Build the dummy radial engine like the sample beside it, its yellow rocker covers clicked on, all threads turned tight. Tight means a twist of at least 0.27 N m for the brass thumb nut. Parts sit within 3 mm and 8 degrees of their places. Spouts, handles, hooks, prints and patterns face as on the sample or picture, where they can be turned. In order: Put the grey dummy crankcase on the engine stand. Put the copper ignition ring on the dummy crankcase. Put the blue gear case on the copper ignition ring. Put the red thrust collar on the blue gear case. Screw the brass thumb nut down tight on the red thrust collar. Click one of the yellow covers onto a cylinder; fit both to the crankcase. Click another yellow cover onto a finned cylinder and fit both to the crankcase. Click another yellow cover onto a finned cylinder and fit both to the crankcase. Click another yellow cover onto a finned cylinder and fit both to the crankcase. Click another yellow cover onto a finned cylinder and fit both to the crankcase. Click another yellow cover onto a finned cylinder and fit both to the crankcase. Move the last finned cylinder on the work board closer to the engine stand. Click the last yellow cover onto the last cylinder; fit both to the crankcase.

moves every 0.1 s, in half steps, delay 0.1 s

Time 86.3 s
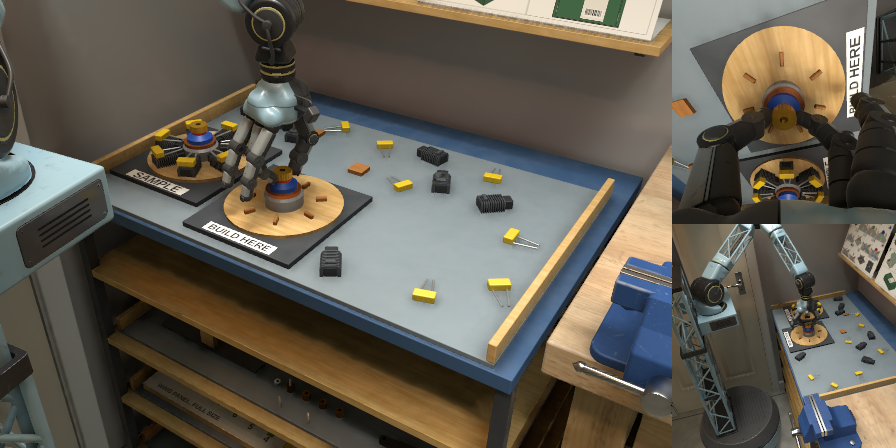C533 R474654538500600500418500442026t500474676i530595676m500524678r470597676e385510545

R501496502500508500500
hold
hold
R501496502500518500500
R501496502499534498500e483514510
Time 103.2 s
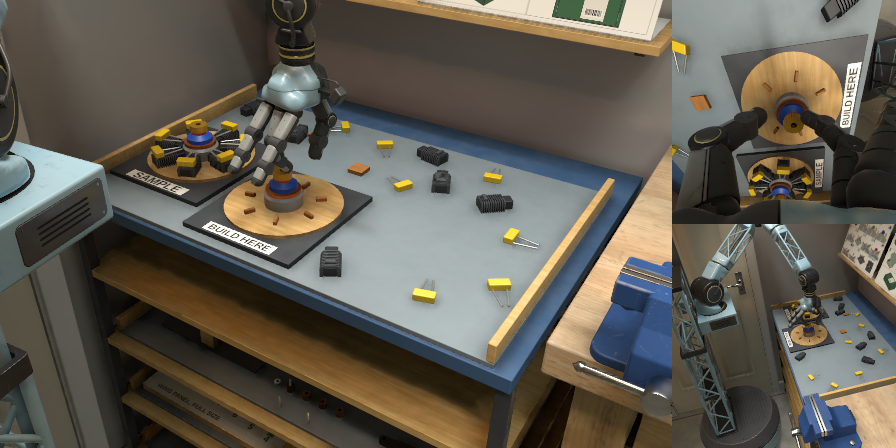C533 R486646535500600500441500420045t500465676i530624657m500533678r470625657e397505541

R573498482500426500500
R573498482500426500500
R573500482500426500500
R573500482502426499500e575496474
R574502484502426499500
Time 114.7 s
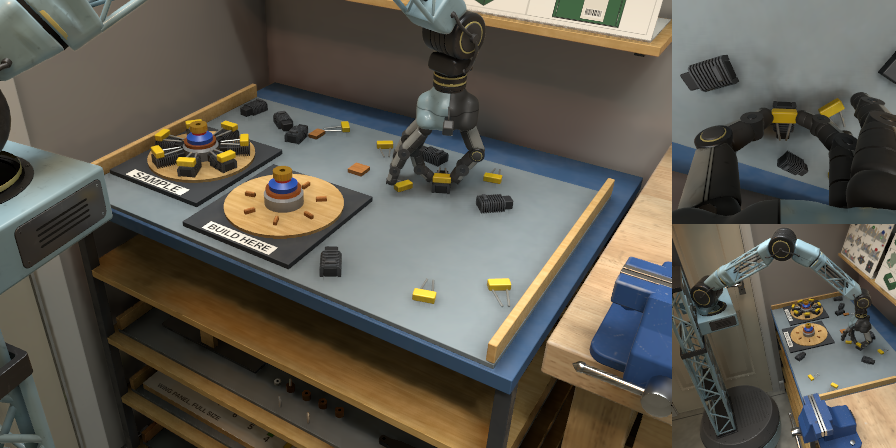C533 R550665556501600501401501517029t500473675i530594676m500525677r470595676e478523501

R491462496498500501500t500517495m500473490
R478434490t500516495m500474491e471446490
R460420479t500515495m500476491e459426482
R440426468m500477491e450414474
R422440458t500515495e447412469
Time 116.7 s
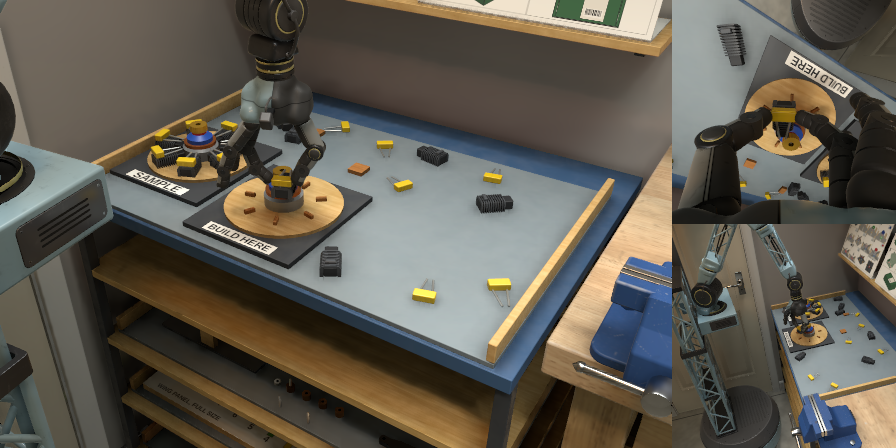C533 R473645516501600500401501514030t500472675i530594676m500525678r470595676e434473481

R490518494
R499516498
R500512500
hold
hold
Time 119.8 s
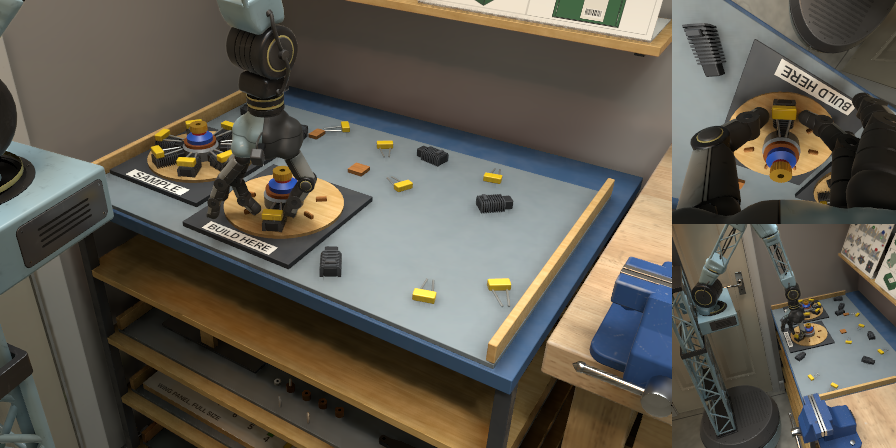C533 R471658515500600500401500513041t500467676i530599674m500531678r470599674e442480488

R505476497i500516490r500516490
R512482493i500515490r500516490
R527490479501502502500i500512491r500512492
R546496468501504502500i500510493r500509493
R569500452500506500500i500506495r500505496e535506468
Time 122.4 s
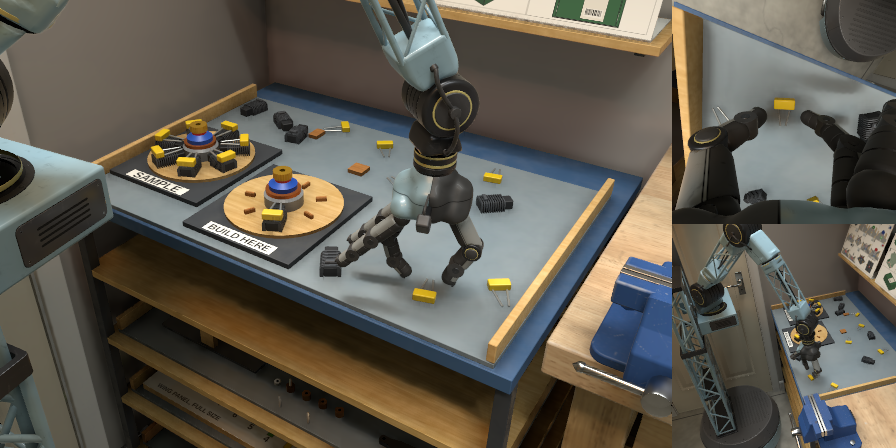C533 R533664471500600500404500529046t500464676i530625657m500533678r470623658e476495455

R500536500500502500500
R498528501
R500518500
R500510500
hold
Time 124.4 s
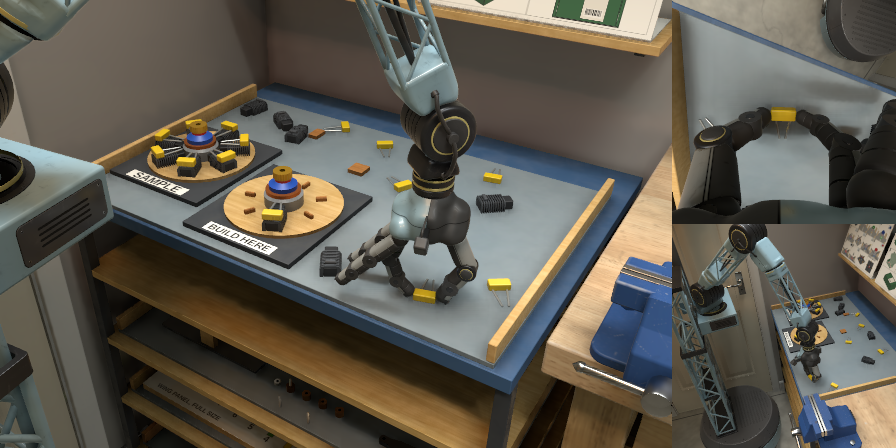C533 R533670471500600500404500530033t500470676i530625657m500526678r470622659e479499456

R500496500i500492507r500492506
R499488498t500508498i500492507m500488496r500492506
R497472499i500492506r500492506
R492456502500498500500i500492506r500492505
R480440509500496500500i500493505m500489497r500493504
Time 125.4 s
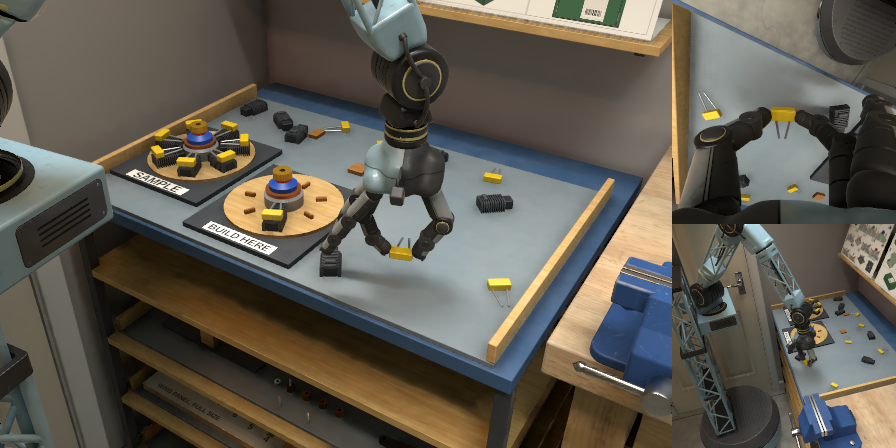C533 R518651478501600500402501519031t500471676i530607671m500525678r470601674e460481458

R406492542501480502500i500496502r500497501
R417498537501482502500
R437500528501486502500i500496502r500498500
R459500517i500496502r500498501
R480500509500496500500
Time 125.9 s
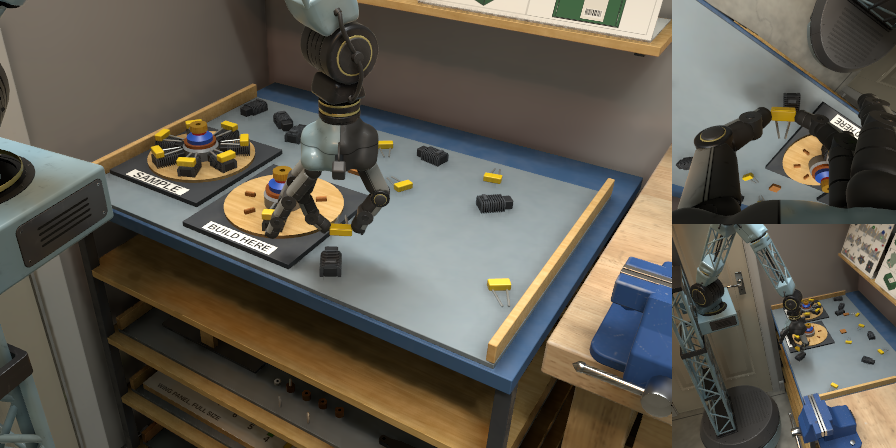C533 R498649487500600500400500504031t500471676i530602673m500525678r470596676e452476461

R490500503i500496502
hold
hold
hold
hold
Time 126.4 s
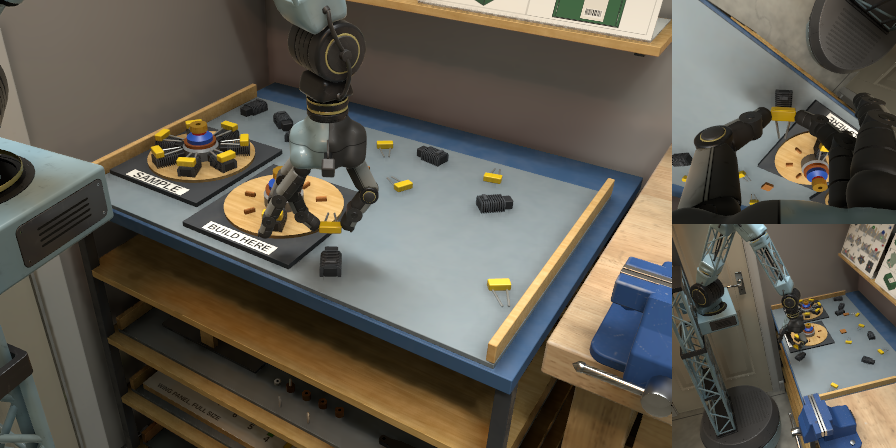C533 R496649488501600500400501503031t500471676i530598675m500525678r470595676e451476462

R501514502
R501530502
R501546502
R498552501500498500500
R498548501
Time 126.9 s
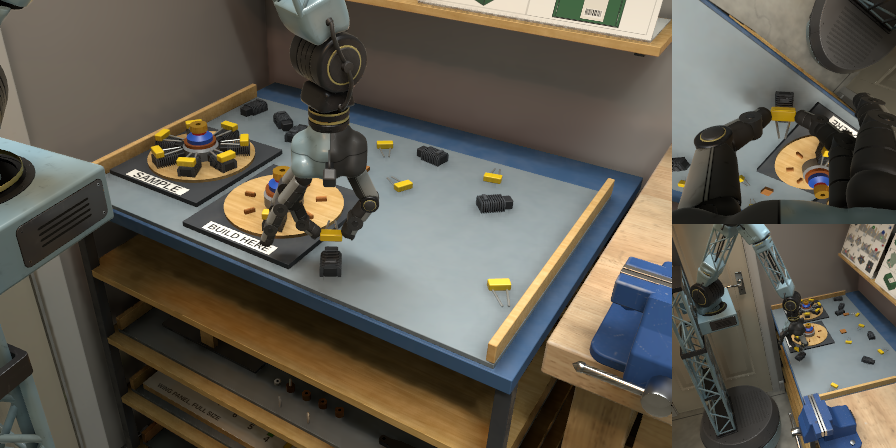C533 R496656488500600500400500503031t500471676i530598675m500525678r470595676e457481465

R500538500
R500526500
R499514498
R497508499
R498506501
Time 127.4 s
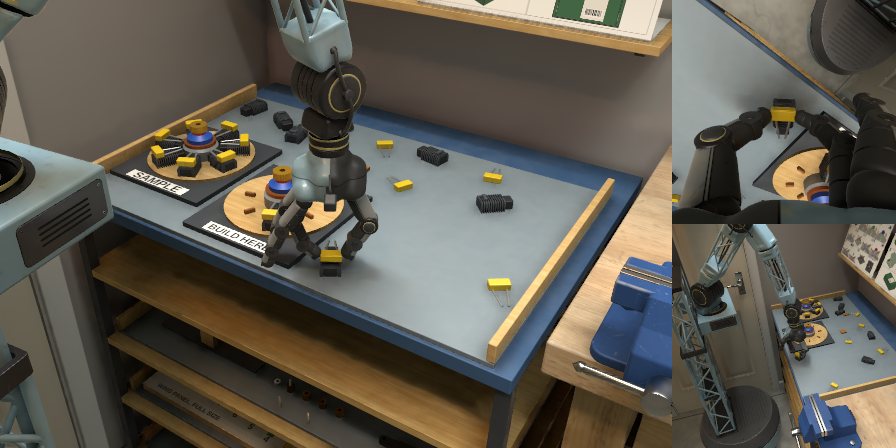C533 R496663488500600500400500502031t500471676i530598675m500525678r470595676e462485468

R500506500
R500504500
R500502500
hold
hold
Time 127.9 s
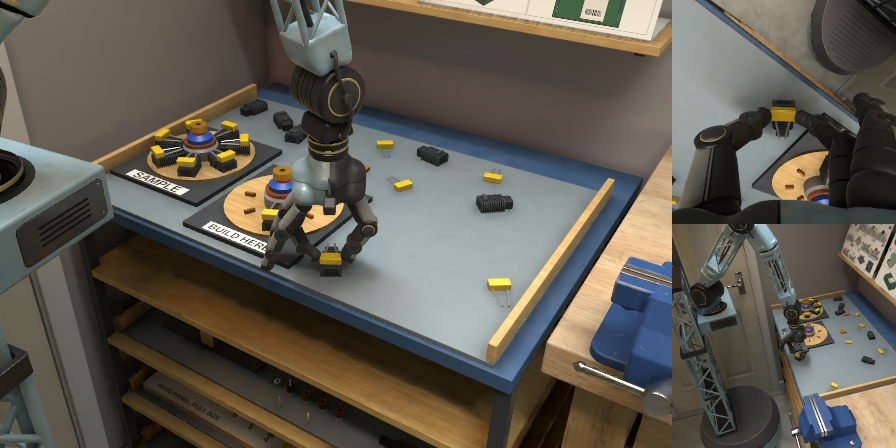C533 R496664488500600500400500502031t500471676i530598675m500525678r470595676e463486468

R500502500t500515495i500501499m500479493r500504498
Rt500525490i500502498m500465484r500505497
R500504500t500529487i500500499m500459479r500503498
R500506500t500529488i500498501m500458479r500499500
R500508500r500497501
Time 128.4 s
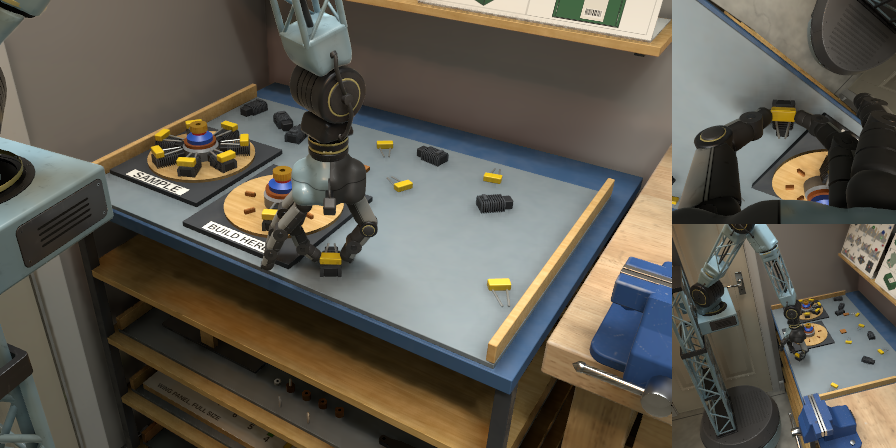C533 R496665488501600500400501502028t500472675i530598674m500524677r470598674e463486468

R499512498i500497502
R500518500r500498501
R500522500
R500522500
R499524498
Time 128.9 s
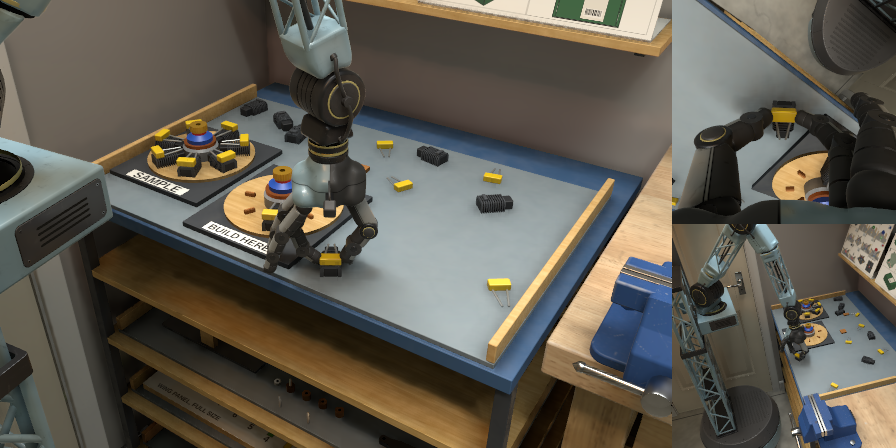C533 R496665488501600500400501502028t500473674i530595676m500525677r470595676e464487469

hold
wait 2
R498516501t500525491i500499500m500460482r500499501
R498506501t500522493m500465485
R497486499t500519494m500468487e486490499
R498462501498502501500t500518495m500471489e470474492
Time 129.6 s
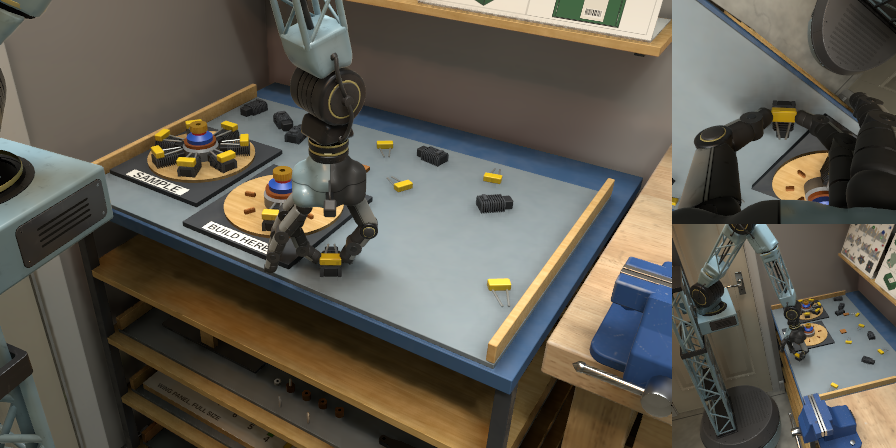C533 R496664488500600500400500502029t500472675i530594677m500524677r470594676e462486468

R492436510500510500500t500517494m500474490e451458487
R486422520500520500500t500516495m500475491e434448490
R473420537500534500500m500476492e422450506
R462426553501548502500t500515495m500477492e417454521
R452442561501558502500e423464534
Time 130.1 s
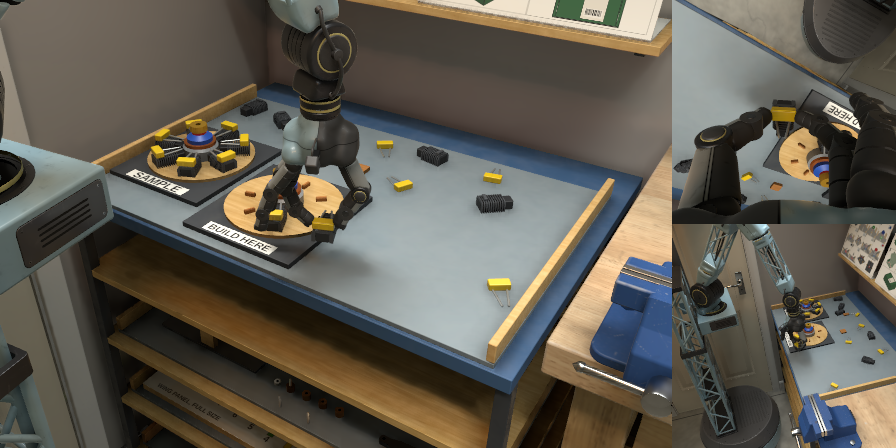C533 R491646495501600500403500525029t500472675i530594676m500524678r470594677e445474468

R450458564498562501500m500478492e431476541
R449476567498562501500e442488544
R449488567500562500500e451494547
R449496567500564500500e457498549
R451498566501564502500e458500550
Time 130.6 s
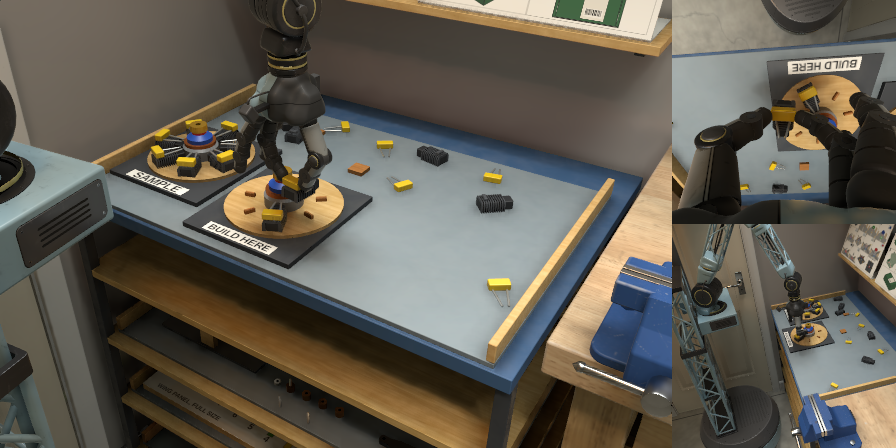C533 R478640512501600500432501573029t500472675i530594676m500524678r470594677e430470480

R451500566501562502500e458504550
R449500567500564500500e457504549
R447500568500566500500e454506548
R446500569500566500500
R447500568501564502500
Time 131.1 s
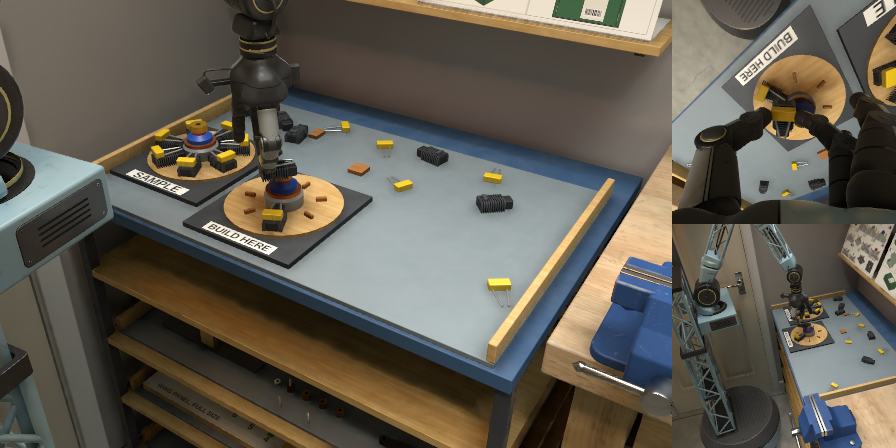C533 R465640530500600500483500599029t500472675i530594676m500524678r470594677e418472493

R450500569501564502500t500514495m500479492
R453502565500562500500
R458510555500552500500
R468520540500538500500
R483530522500522500500
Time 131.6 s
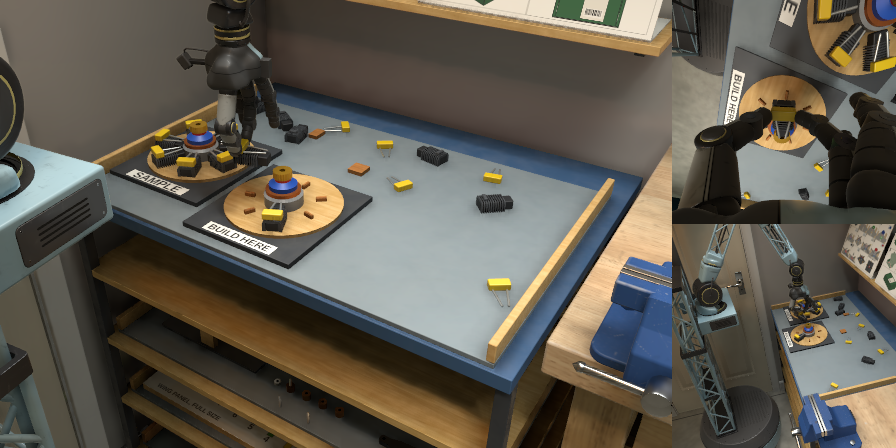C533 R454642545500600500532501595030t500472675i530594676m500524678r470594677e408475504

R493536509
R497534502503502501500
R500524500
R502512499
hold
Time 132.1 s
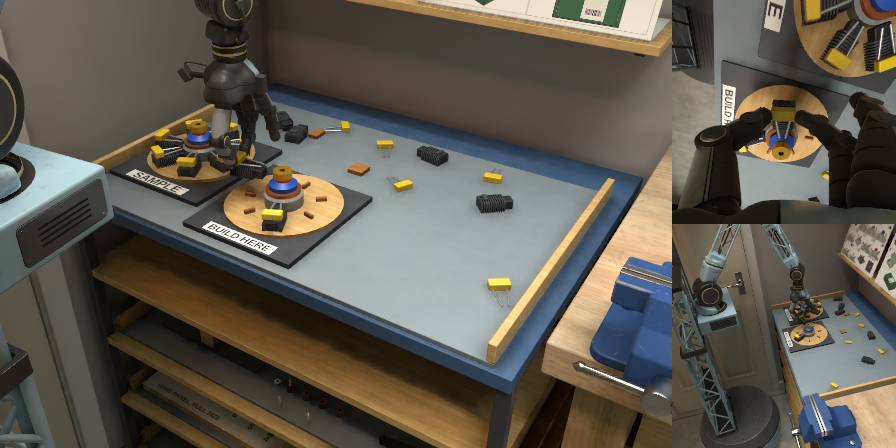C533 R453649546500600500536500593030t500472675i530594676m500524678r470594677e411479509

R500500500
hold
hold
hold
R497518499499502498500
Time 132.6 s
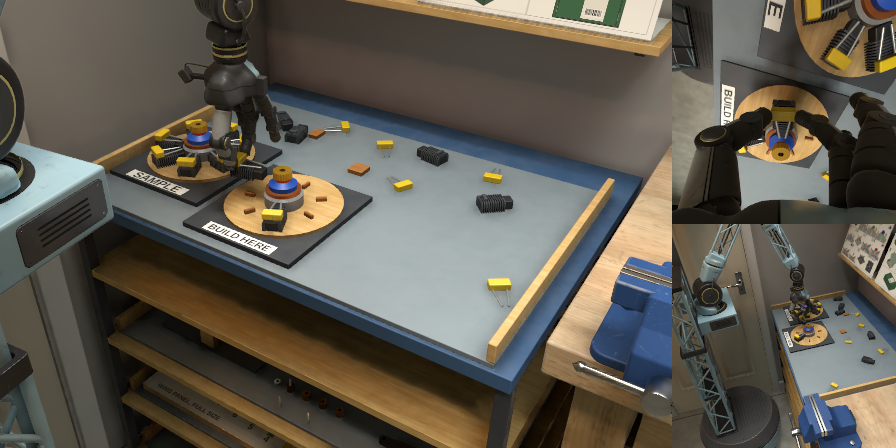C533 R453649546500600500536500593030t500472675i530594676m500524678r470594677e411479509

R497536499
R497546499
R502544499500502500500
R501530497
R502518499
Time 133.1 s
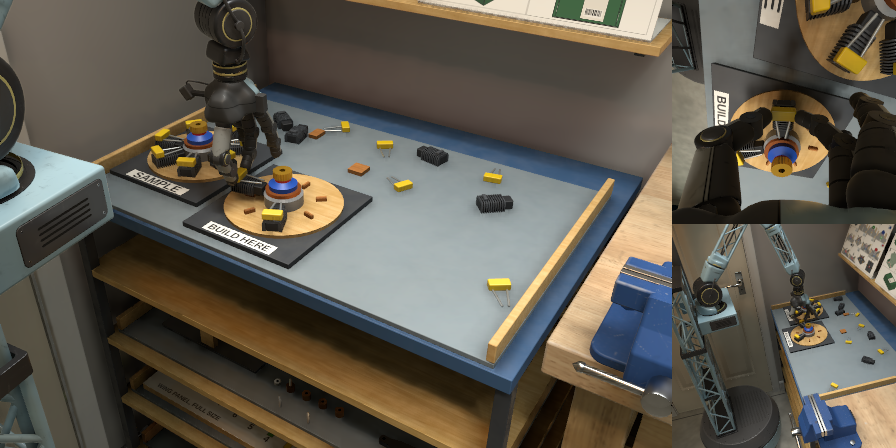C533 R453659546500600500537500593030t500472675i530594676m500524678r470594677e415484515

R500510500
R501510497
R502508499
R502506499
hold
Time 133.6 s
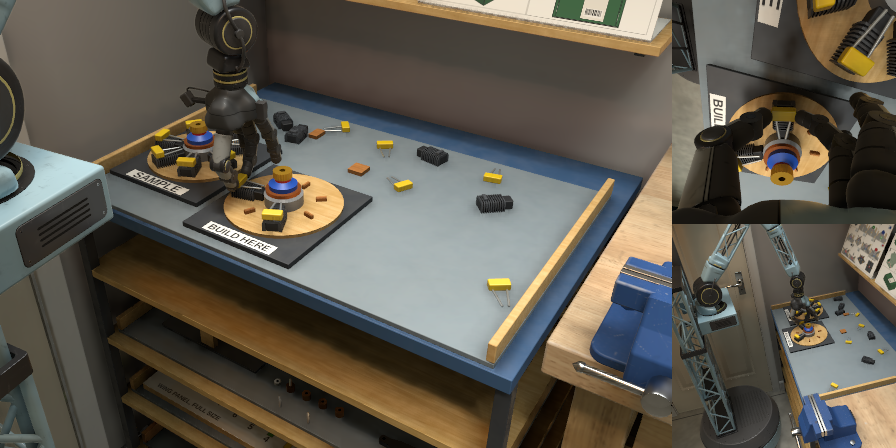C533 R453660546500600500537500593030t500472675i530594676m500525678r470594677e416485516

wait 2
Rt500507498m500488497
Rt500500501m500499500
Rt500499500m500501500
R502502499
Rt500499500
R502498499t500499500m500501500
R502492499t500496500m500504500
R502486499t500498500m500501500
R500478500t500495500i500506497m500505500r500506497
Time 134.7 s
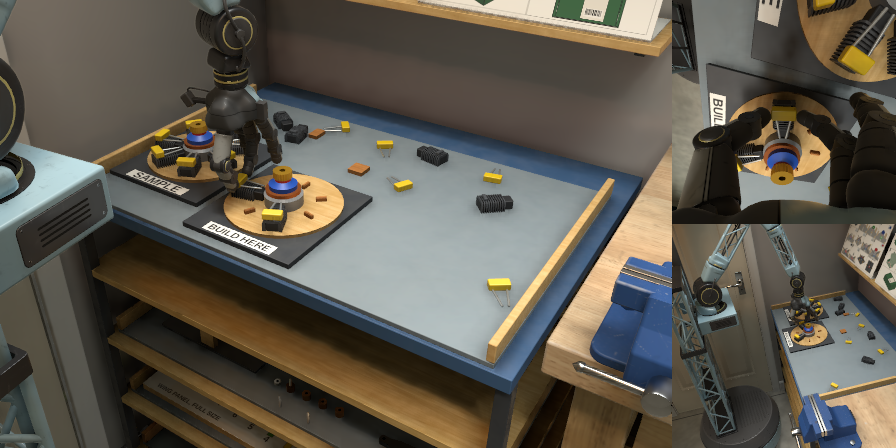C533 R453660546500600500537500593037t500469675i530594676m500529678r470594677e416485515

R500474500i500518490r500517491
R501476502500498500500i500520489r500523486
R508482505500494500500i500519488r500521486
R519490517499484498500i500515489r500514489
R536496530498472497500i500510492r500509493e502512515
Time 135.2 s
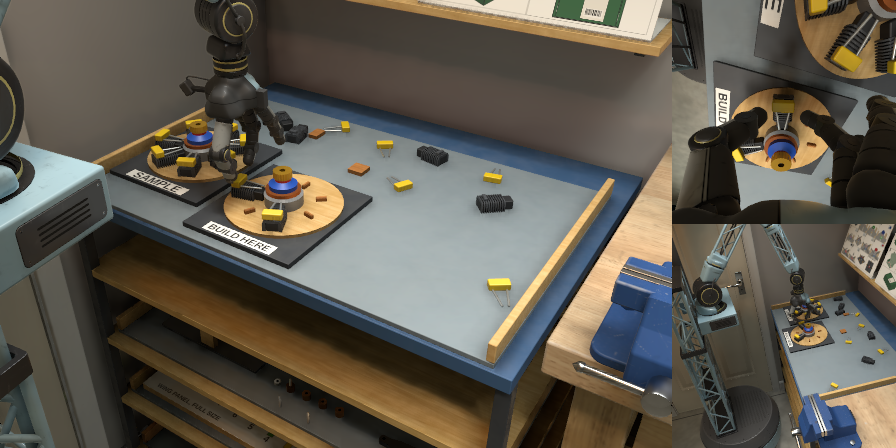C533 R454654547500600500534500594045t500465676i530615664m500533678r470617663e414482513

R553500546499456494500i500507495r500505496
R567500558498444492500r500503498
R577500564499438491500
R584502567501436490500i500501499
R584502567504434491500
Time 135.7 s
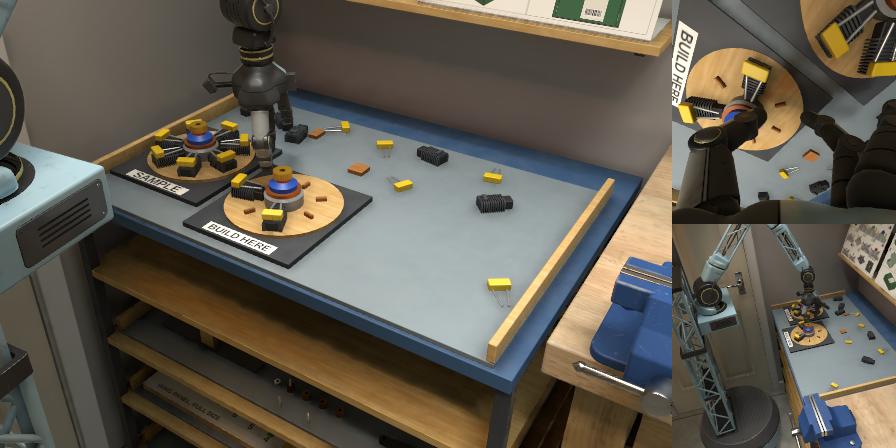C533 R470654560506600500490501600045t500465676i530624657m500533678r470624658e421488517

R584502567504432491500r500501499
R582506568507432491500
R582510568507434491500
R583510565509434492500
R584510567509434492500r500502498
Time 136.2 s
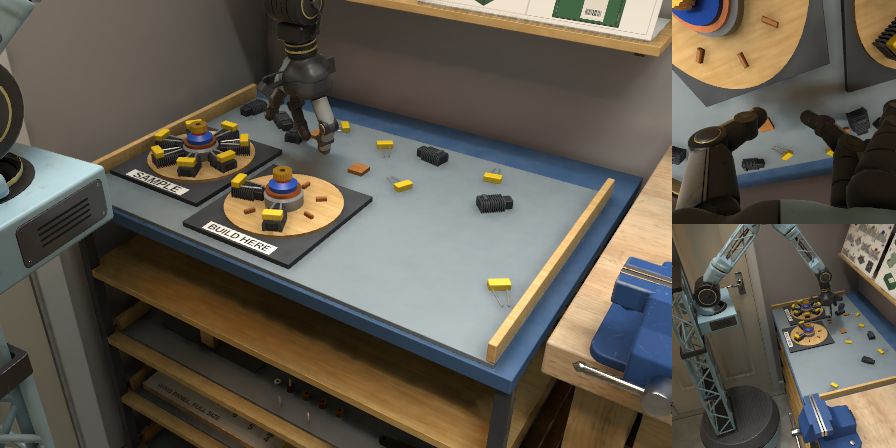C533 R491656577511599508435501576046t500465676i530625657m500533678r470623658e440497516

R584512564510434494500e597548475
R584512567511434496500e603558469
R584512567512434497500
R583512565512436497500
R575510556511444498500
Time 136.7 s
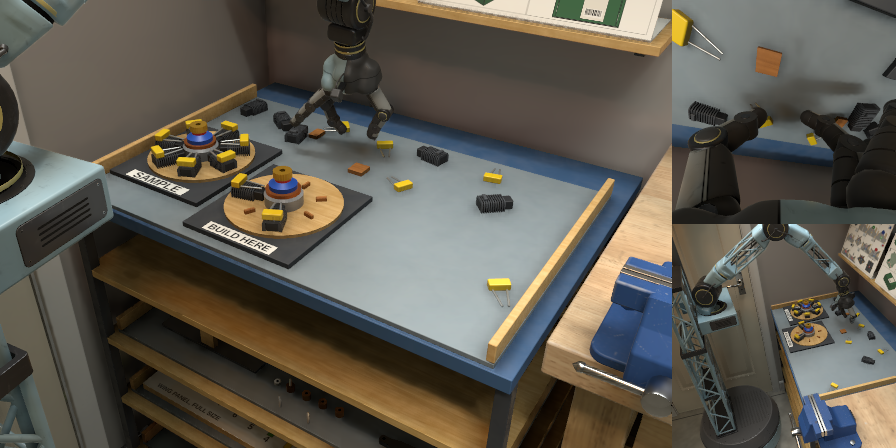C533 R513659594506598521404500527046t500465676i530625657m500533678r470623659e466513509

R560508546509454499500
R539504530509468499500
R522502517506482499500
R510502508
hold
